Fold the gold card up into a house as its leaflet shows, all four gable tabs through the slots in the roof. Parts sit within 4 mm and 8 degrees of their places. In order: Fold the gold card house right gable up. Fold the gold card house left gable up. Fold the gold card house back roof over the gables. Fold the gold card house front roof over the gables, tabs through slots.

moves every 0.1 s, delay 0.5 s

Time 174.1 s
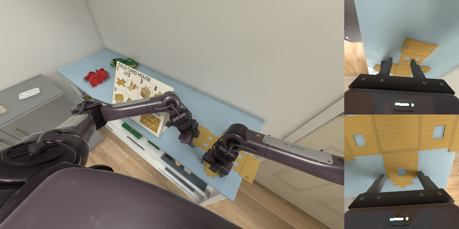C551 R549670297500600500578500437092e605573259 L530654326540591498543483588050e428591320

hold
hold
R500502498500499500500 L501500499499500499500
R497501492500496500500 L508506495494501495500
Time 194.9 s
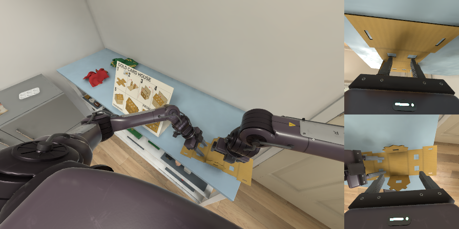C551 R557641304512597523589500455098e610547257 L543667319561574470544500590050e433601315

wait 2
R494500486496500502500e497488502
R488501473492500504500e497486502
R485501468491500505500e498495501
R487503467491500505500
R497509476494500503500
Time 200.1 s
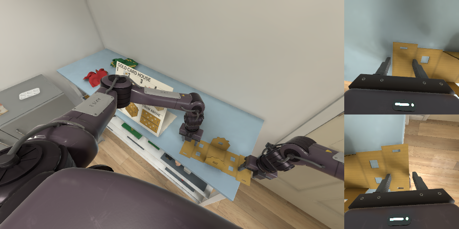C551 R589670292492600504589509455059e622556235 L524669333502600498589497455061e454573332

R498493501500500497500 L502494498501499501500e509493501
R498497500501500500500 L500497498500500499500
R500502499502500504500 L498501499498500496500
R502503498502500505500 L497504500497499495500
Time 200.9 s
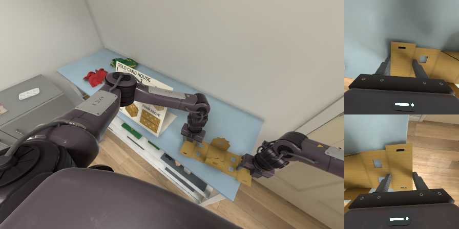C551 R587668292497600502589504455060e620556238 L525668332499600501589501454061e457571331

R496499501 L503500497
R497497500499500499500 L502498497501500501500
R497495500499500498500 L502495497501500502500
R497493501e498495506 L502493498500500500500
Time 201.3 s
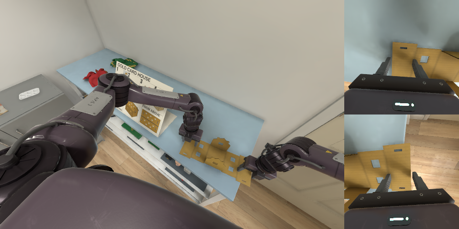C551 R588670291491600504589510455060e622557234 L524669332505600498589495455060e452572332

R497492501501500502500 L502493498499500497500
R496490501504500507500 L501491498496500491500
R497489501506500512500 L502488498493500485500
R497488501507499514500 L501487498492500483500
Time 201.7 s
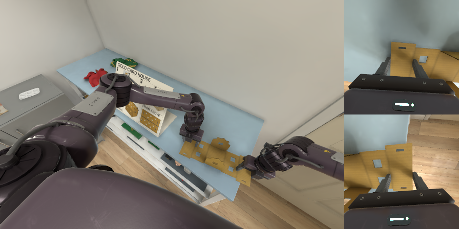C551 R587669292491600504589509455061e621557235 L525669331504600498589496455061e454572332

R497487501508499515500 L501488498491500482500
R497487501508500516500 L501487498491500482500
R497486501508500516500 L502486498492500483500
R496484501507500514500 L502484498493501486500
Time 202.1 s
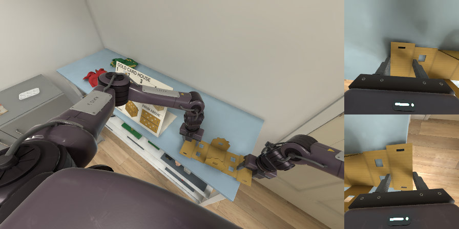C551 R587667291489599506588513455061e622555233 L525666331508600496589491455061e450571332

R496483501506500512500 L503483498495500489500
R494483502504500508500 L505483497497500492500
R492483503 L506485496498500496500
R489484504501500501500 L510485495
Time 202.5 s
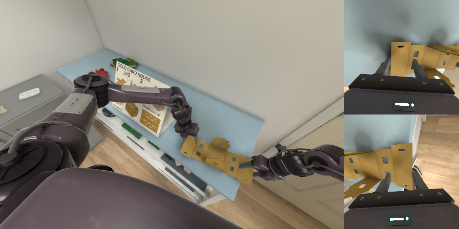C551 R587662292468593516583536458061e625555220 L526661331532593484583464458061e434572330

R488487505 L511487494
R492492503 L507493495
hold
hold
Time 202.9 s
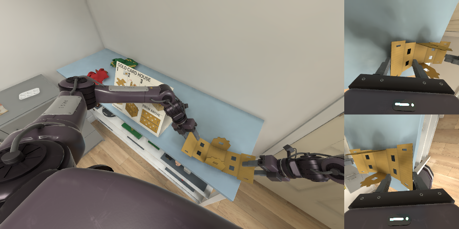C551 R586656293453585524576553461060e626556212 L527655331546586477576448461060e425572328

hold
hold
hold
R498499500 L499499498
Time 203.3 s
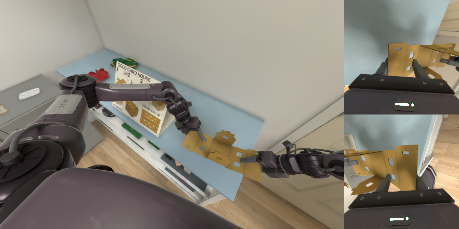C551 R581650295452584525575554462060e626555211 L531649329548584476575446462060e427571329

hold
hold
hold
R501504498497500494500 L497505500503500505500
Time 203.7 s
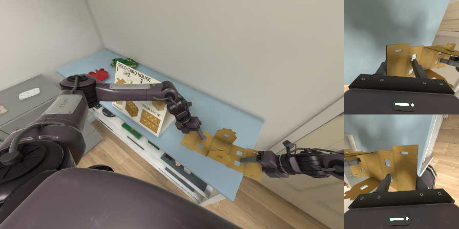C551 R581649295452584525575554462060e626554211 L531649329548584475575446462060e427571329

R504510497494500489500e498494520 L494511502505500511500
R505516497493500486500 L493516503507500514500
R506520496493500485500 L492520503508500515500
R505521495492500485500 L493521502508500516500
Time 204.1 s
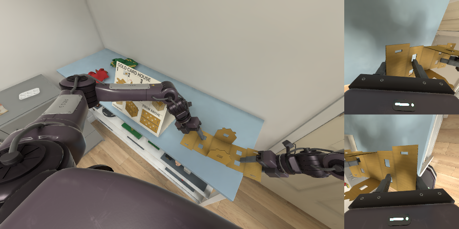C551 R581649295452584525575554462060e626554212 L531649328548584475575446462060e427571328

R505520496492500484500 L494520502508500516500
R504517497493500484500 L494517501507500515500e536497504
R503513498494500486500 L495514501507500514497
R501509498495500489500 L496509501506500511500
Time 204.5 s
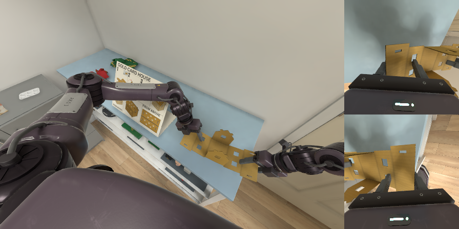C551 R583652294461590520580544459060e626553218 L530653329539590480580456459060e433571330

R500505498496500492500 L497504499504500508500
R498496499500500499500 L500496499501500501500
R496488501503500505500 L503489497498500495500
R493483502504500508500 L505484496496500492500
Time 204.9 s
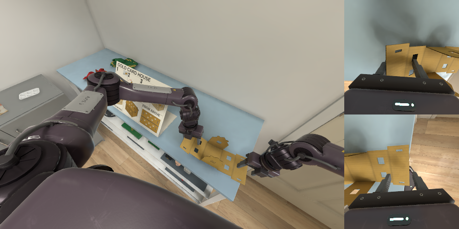C551 R585662293483598508588519455060e623553232 L527662330517598491587481455061e447571332

R491481503505500510500 L506481496495500490500
R490479505505500511500 L509479495495500489500
R489479505505500510500 L509479494495500490500
R492486503 L506487496497500494503
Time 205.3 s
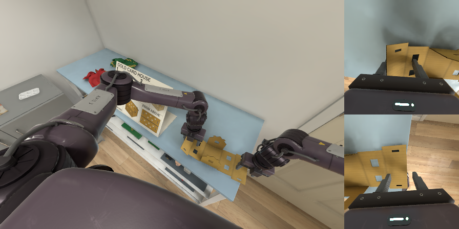C551 R585665292496600502589505455060e620554238 L526665330504600498589496455058e454570332

hold
L500499499
hold
hold
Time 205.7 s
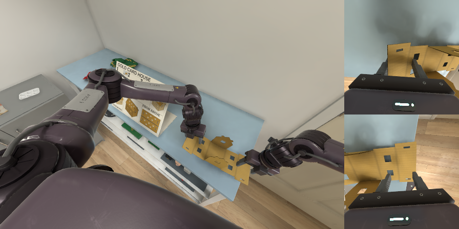C551 R582657294482598509587520455060e623552229 L530657329518598491587480455057e446569333

hold
hold
hold
hold
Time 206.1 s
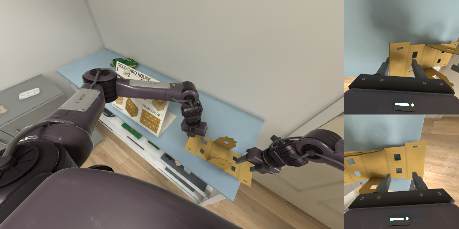C551 R581653295477597512586525456060e624552227 L531654328523597489586474456057e444568332

hold
hold
hold
hold
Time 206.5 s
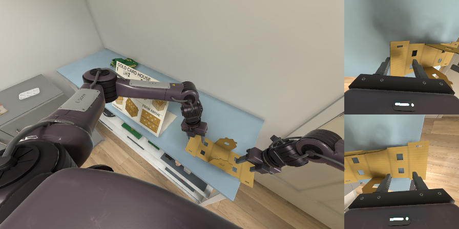C551 R581653295477597511586525456060e624552227 L531653328523597489586474456060e444568332

hold
R508505495500500501500e501500497 L496506501502500504500
R518512491501500502500e502501490 L494512503503500508500
R527517487 L494515503504500509500
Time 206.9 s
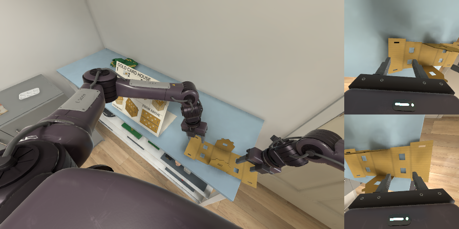C551 R581653295477597511586525456060e624552227 L531653328523597489586474456060e444568332

R530519486501500501500 L494517503505500509500
R521520489501500502500 L496518502504500506500
R510520494 L498517500502500503500
R501518498 L500514499
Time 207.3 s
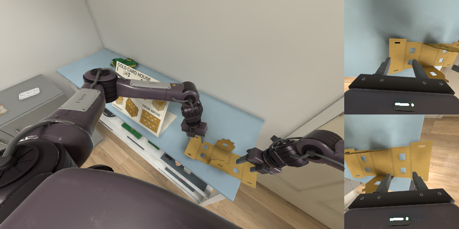C551 R581654295477597512586526456060e624552226 L531654328522597489586475456060e445568332

R495515502 L500511499
R495508502 L500506499
hold
hold
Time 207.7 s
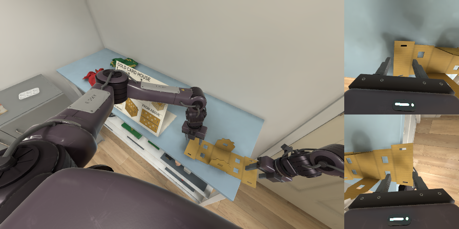C551 R593662289474596513585529457060e625554220 L529662330509600496589490455060e452570333

hold
hold
hold
hold
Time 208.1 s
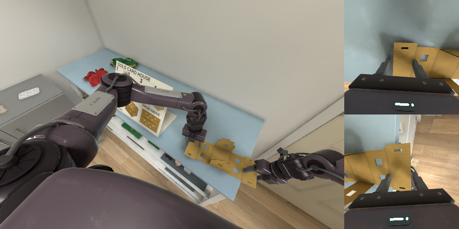C551 R593669289474596513585529457060e625556222 L529667330508600496589491455060e455572331

R499499500
hold
hold
R496499500 L501499498
R493499501500500499500 L503498497
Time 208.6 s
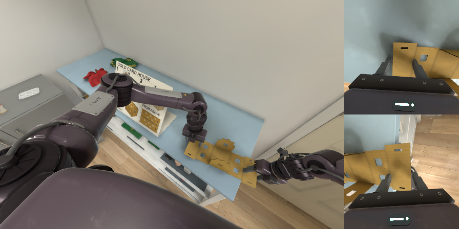C551 R593669289474596513585529457060e625556222 L529667330508600496589491455060e455572332

R494496501498500495500 L503494497501500502500
R496492500496500492500 L503490497502500504500
R497489501495500489500 L504487497502500504500
R496489501494500488500 L505485496501500503500e517484501
R495487502495499490500 L506485495501500502500e518480501
R494486502496499492500 L507486496501500501500e517482500
